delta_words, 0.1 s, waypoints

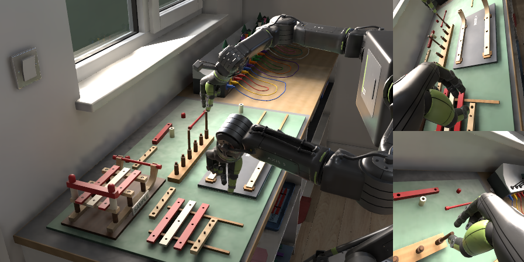R 20 613 1377, -13 99 -5, -37 0 93, 7, tips 15 31 124, 15 62 125, 6 44 74, -10 40 66, -22 39 60. L 68 617 907, -2 100 -1, 14 0 -99, 23, tips 15 -28 124, 23 -66 125, 6 -66 125, -10 -40 66, -21 -39 59. Base. Camera 763, -1 46 89, 100 2 0

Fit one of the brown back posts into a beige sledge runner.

R right 1 down 17 tipaway 0 open 1t500500500i500501500m500500500r500500499l501500500 L left 6 down 8 near 4 ccw 5 close 1t500500500i500500500m500500500r500500499l499500500 B500501500
